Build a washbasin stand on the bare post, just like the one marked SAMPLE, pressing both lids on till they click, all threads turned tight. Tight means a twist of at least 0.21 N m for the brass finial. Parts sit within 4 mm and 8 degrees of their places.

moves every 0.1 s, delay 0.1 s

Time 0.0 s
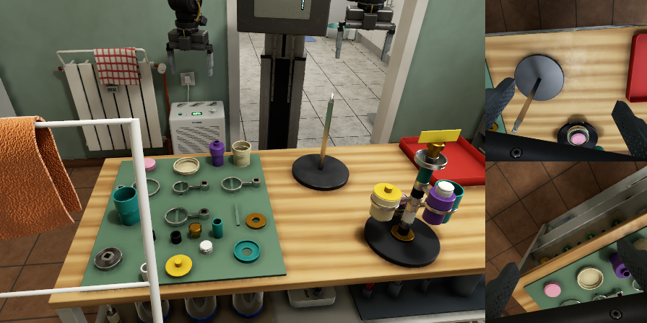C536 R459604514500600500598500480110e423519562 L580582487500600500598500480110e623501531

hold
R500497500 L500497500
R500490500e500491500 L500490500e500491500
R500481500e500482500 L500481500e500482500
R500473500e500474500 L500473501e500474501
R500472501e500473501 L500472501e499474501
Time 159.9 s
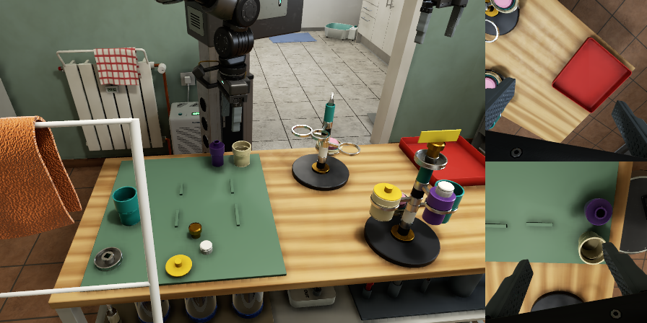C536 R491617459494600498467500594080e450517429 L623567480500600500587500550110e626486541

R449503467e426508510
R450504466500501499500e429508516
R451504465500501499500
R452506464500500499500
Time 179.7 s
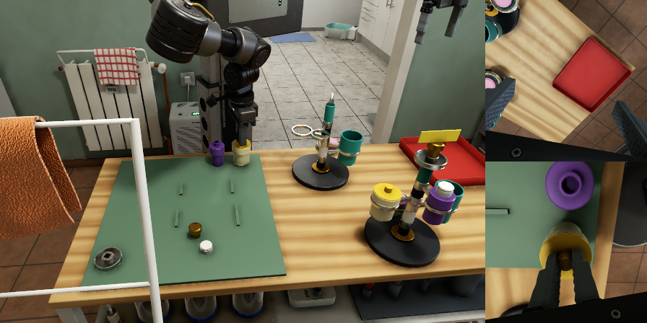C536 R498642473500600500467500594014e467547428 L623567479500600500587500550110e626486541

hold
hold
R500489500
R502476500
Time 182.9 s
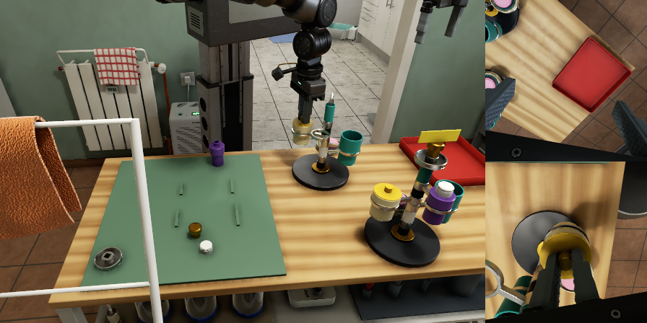C536 R543622469500600499467501595014e497524441 L623567480500600500587500550110e626486541

hold
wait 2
R500500500500500500512
hold
hold
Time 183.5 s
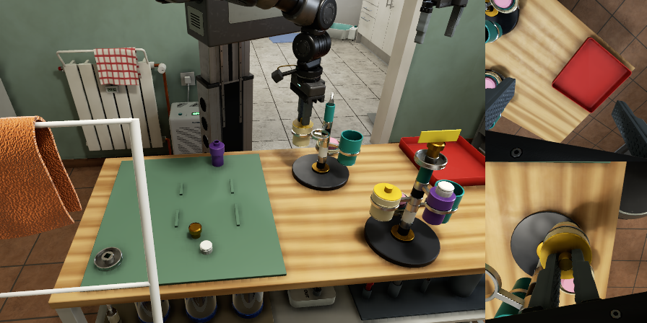C536 R543623469500600499468501595014e497525441 L623567480500600500587500550110e626486541

hold
hold
hold
R500495500
R500486500e499487502
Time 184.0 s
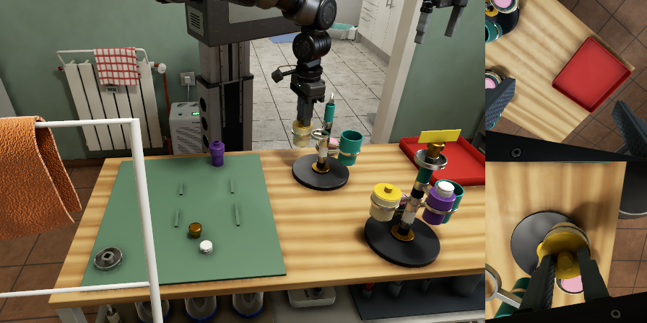C536 R543623469500600499468501595026e497525441 L623567480500600500587500550110e626486541

R497481496500499500500e493482499
R491484490501497500500
R484491480501494499500
R477499470501492499500
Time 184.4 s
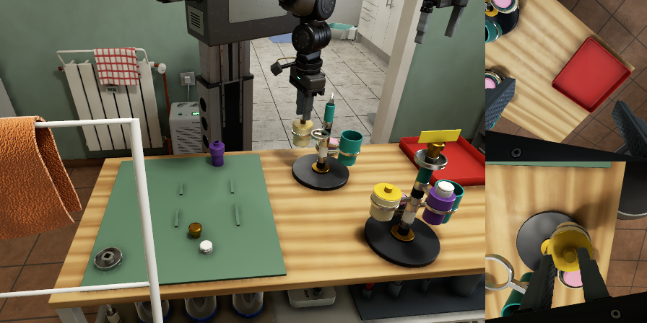C536 R542617468501600499466501594026e495520441 L623567480500600500587500550110e626486541

R471505461501490498500
R466510456501489498500
R463513452501488497500e448506481
R462515451501487497500e448506484
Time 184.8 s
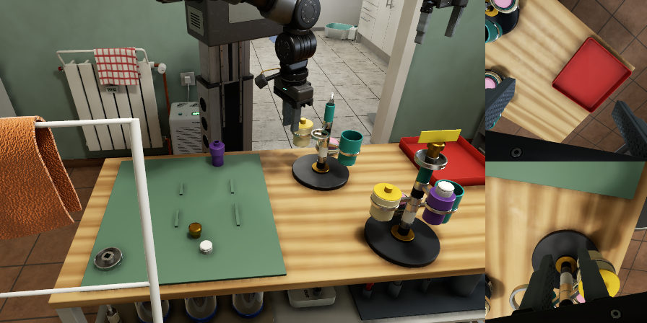C536 R530619452503600501453500588026e480520433 L623567480500600500587500550110e626486541

R463516452502487498515
R464517453502488498500
R464519452502488498500
R463520452501487498500
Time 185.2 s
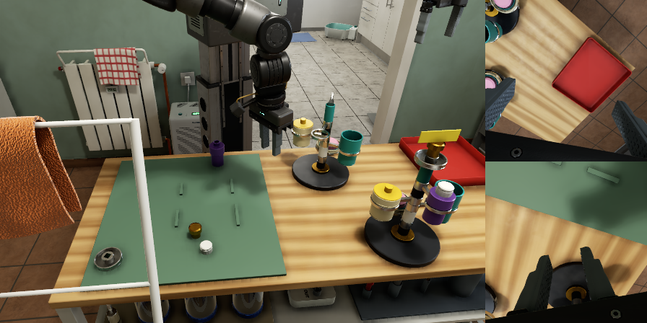C536 R515625434506600505439500579040e461524428 L623567480500600500587500550110e626486541

R463519452501487498500
R464519453502487498500
R464520454502488498500e475523498
R464522454502487498500e480526498
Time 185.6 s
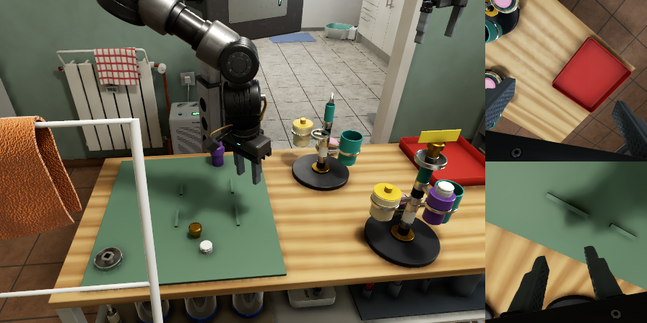C536 R501633415507599509426500568041e448529426 L622567480500600500587500550110e626486541

R464523455502487498500e488525498
R465523454502487498500e499524499
R467523457501488499500e507524500
R471523462501490499500e513527501
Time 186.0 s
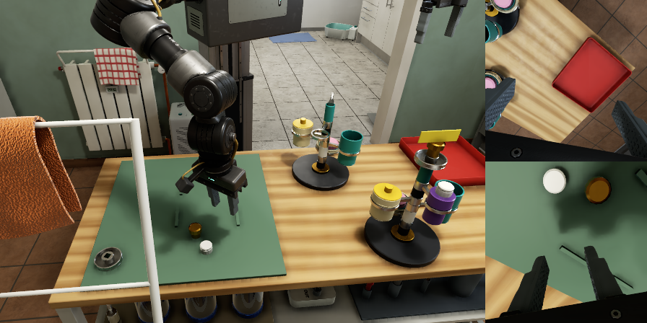C536 R487642398508599513416500554041e443539426 L622567480500600500587500550110e626486541

R477520470501491499500e517525502
R483518479501493499500
R491512487500495500500
R496507494
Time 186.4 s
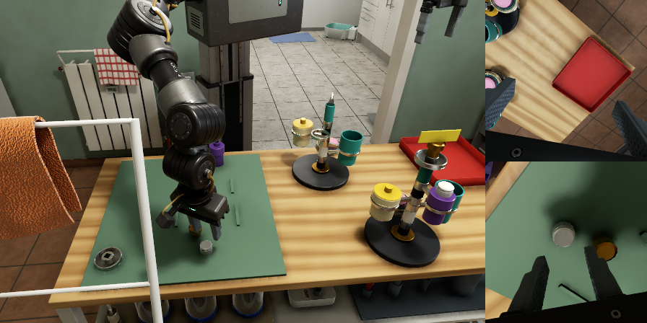C536 R479649387508598516410500545041e449548426 L623567479500600500587500550110e626486541

hold
hold
hold
R500507500
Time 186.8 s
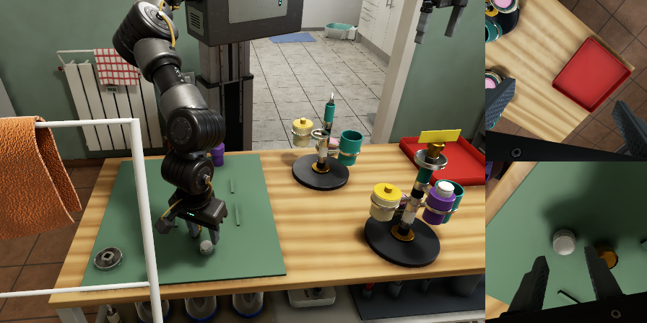C536 R478650386507598516410500544041e451550427 L623567480500600500587500550110e626486541

R500515500e506517503
R500520500
R501519500
R500514500
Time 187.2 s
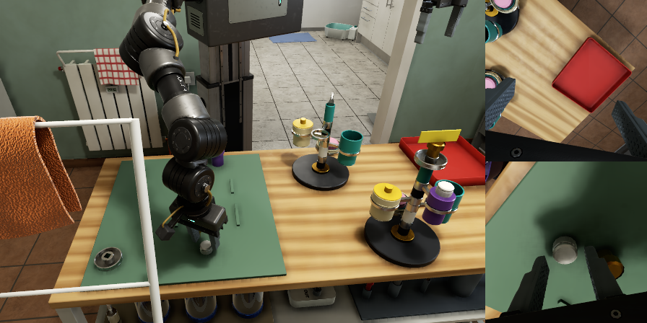C536 R478656386507598516410500544041e453555428 L623567480500600500587500550110e626486541

R500509501
R500504500
hold
hold
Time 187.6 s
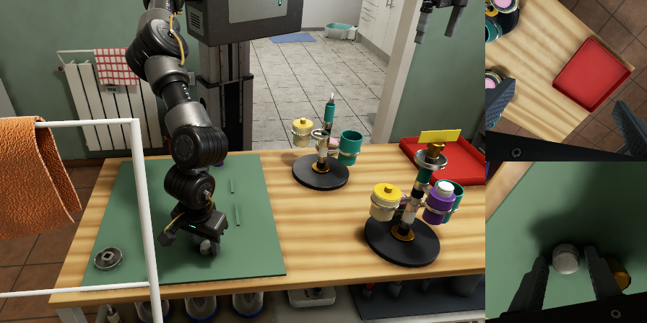C536 R478659386507598516410500544041e456559428 L623567480500600500587500550110e626486541

R500500500500500500460
R500500500500500500460
R500500500500500500460
hold
hold
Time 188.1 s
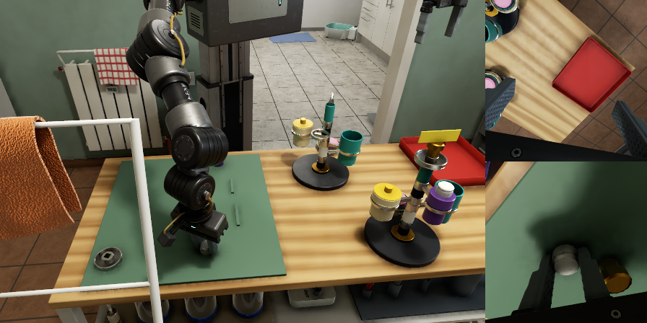C536 R479659386507598516410500544027e456559429 L623567480500600500587500550110e626486541

hold
R500490501
R500479501500498499500
R499465504500495499500
R499459511500492500500
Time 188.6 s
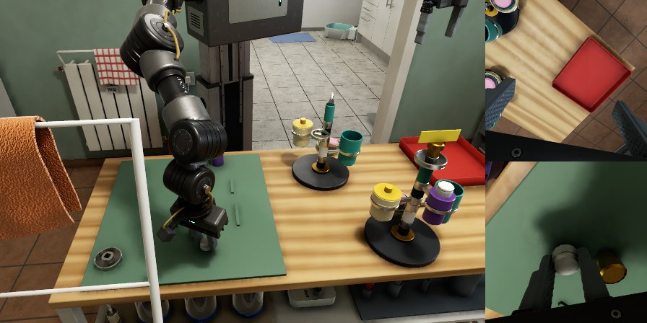C536 R479654386508598516409500542027e454556428 L623567479500600500587500550110e626486541

R500455522500489500500
R500457534500488500500
R500463544501487500500
R500471550501487500500
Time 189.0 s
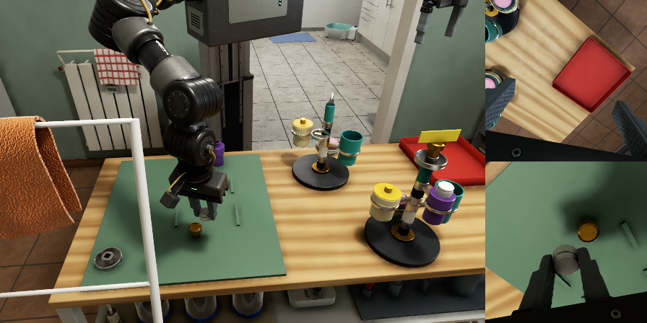C536 R479640393506599516405501531027e441542426 L623567480500600500587500550110e626486541

R500478555501486500500e472479505
R501484557501487500500
R501489559501487501500
R501494559501487501500
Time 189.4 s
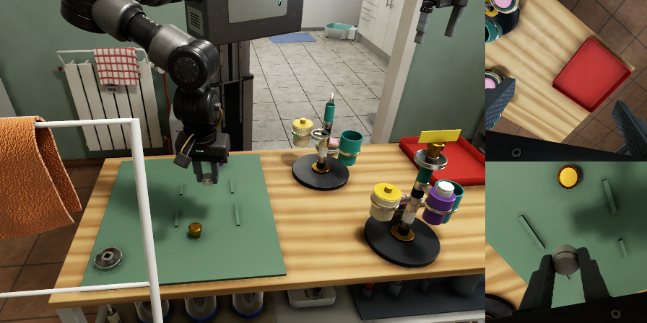C536 R479630416503599516401501512027e429533428 L622567480500600500587500550110e626486541

R500497560501487500500
R500499560501487500500
R500502560501487500500
R501504559501487500500e511502497
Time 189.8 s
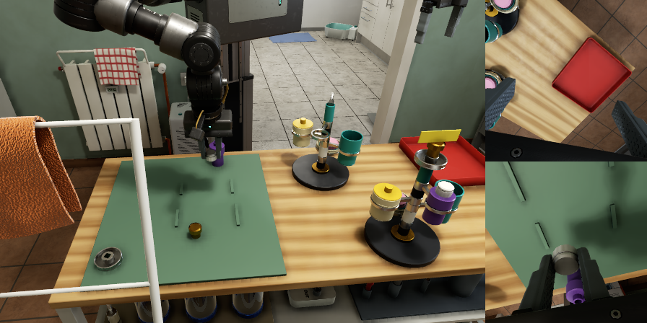C536 R479628438499599516400500495027e425533429 L622567480500600500587500550110e626486541

R501507559501487500500
R501508556501487500500
R501510551501488500500
R501510544501490500500
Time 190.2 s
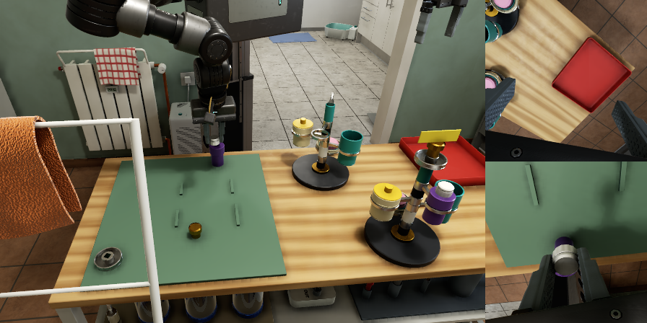C536 R479631458497599516402500480027e431535428 L623567480500600500587500550110e626486541

R500510532501493500500
R500510522500495500500
R500507511500497500500
hold
